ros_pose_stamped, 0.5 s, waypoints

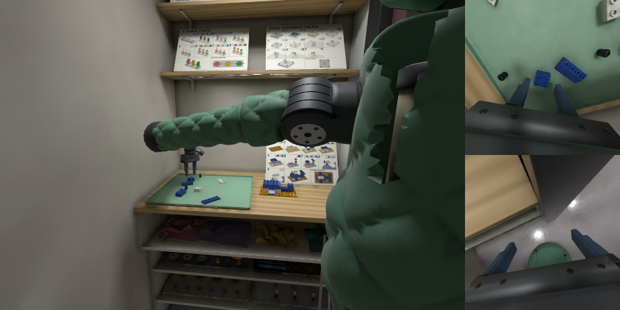R 423 -61 24, 34 0 -94, 0 -100 0, 110. L 678 912 56, 0 0 -100, -94 35 0, 48. Base. Camera -505 241 472, 92 31 -22, 32 -95 0
right_pose: {position: {x: 0.4231, y: -0.0607, z: 0.0245}, orientation: {x: 0.985, y: 0.000, z: 0.173, w: 0.001}}
right_gripper: {position: 0.1100}
left_pose: {position: {x: 0.6776, y: 0.9117, z: 0.0557}, orientation: {x: 0.569, y: -0.822, z: -0.002, w: 0.001}}
left_gripper: {position: 0.0484}
base: {forward: 0.0000, left: 0.0000, turn_left: 0.000}

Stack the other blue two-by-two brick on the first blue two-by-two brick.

right_pose: {position: {x: 0.4230, y: -0.0609, z: 0.0245}, orientation: {x: 0.985, y: 0.000, z: 0.174, w: 0.001}}
left_pose: {position: {x: 0.6783, y: 0.9115, z: 0.0241}, orientation: {x: 0.573, y: -0.820, z: -0.002, w: 0.002}}
